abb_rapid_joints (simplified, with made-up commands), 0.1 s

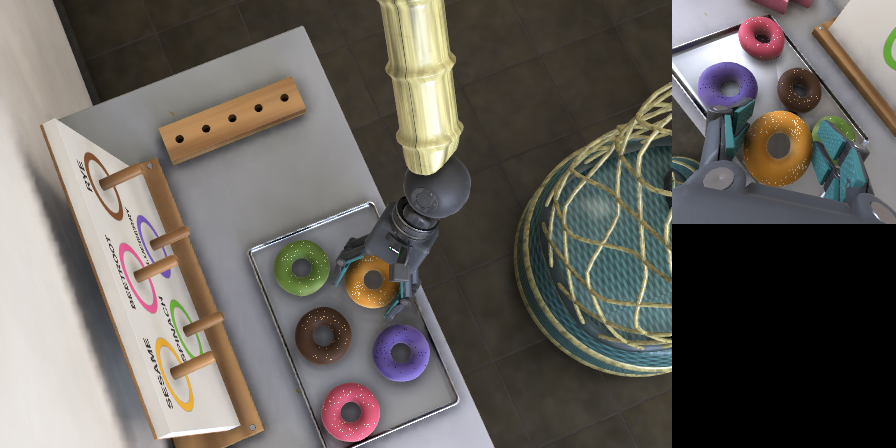R joints 109 23 41 116 39 36 -96, 715 9 74, 48 29 -83, 64 -76 10, 81. Torso joints 771. Camera 843 234 1428, -8 -24 -97, -95 32 0
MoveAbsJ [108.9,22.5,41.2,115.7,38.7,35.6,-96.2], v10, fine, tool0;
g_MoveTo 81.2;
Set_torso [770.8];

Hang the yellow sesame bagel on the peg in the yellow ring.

MoveAbsJ [111.9,20.6,39.7,116.7,37.9,36.5,-99.8], v150, fine, tool0;
g_MoveTo 80.3;
